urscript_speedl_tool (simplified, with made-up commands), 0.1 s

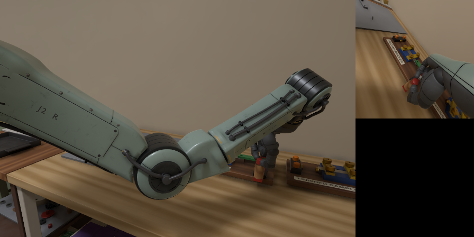R 244 278 573, -1 100 0, -5 0 100, 12, tips 22 34 128, 23 78 130, 8 53 89, -13 49 80. Base. Camera 362, 0 24 97, 100 0 0

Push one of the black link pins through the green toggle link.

speedl(in_tool([0.001, 0.000, -0.046, 0.00, 0.00, 0.00]), a=5)
rq_move(227)
set_thumb([0.000, 0.000, 0.000])
set_index([0.000, 0.000, 0.000])
set_middle([0.000, 0.000, 0.000])
set_ring([0.000, 0.000, 0.000])
set_base([0.000, 0.000, 0.00])
